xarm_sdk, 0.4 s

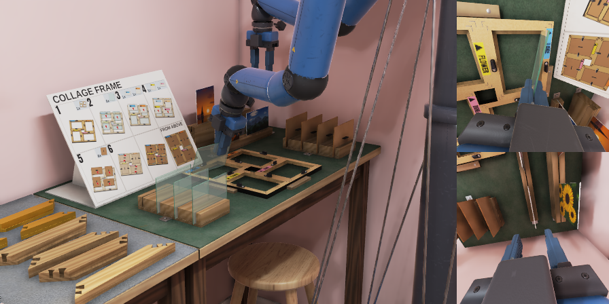R 627 -349 229, 1 0 -100, 100 0 1, 43. L 524 16 67, 34 -6 -94, 93 -16 34, 6. Base. Camera -549 1426 614, 57 -77 -30, -81 -59 -1
right.set_servo_cartesian([627.1, -348.5, 229.0, 179.7, 0.1, 90.0])
right.set_gripper_position(392)
left.set_servo_cartesian([523.8, 15.8, 66.8, 160.1, 0.0, 79.9])
left.set_gripper_position(52)
base.move(0.0, 0.0, 0.0)

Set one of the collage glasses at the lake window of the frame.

right.set_servo_cartesian([627.1, -348.7, 228.9, 179.7, 0.0, 90.0])
left.set_servo_cartesian([541.9, 11.7, 65.9, 160.2, 0.0, 89.4])
left.set_gripper_position(1)
base.move(0.0, -0.1, 0.0)
